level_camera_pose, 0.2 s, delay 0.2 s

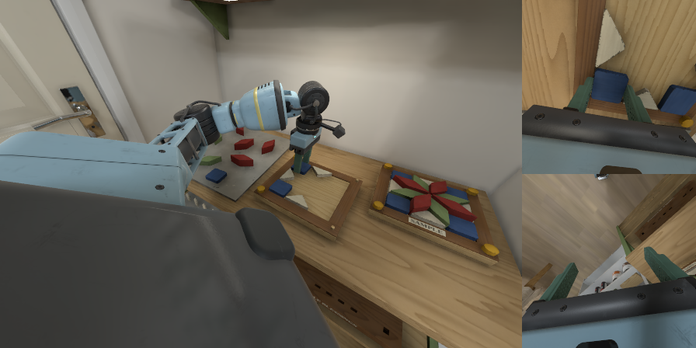R 293 140 -111, 0 100 0, -37 0 93, 110. L 133 343 475, 1 100 0, -61 0 -79, 50. Base. Head 68 39. Camera 1202, 0 63 78, 100 0 0
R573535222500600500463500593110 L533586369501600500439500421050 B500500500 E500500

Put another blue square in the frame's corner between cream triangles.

L533586369501600500439500420060 E499500
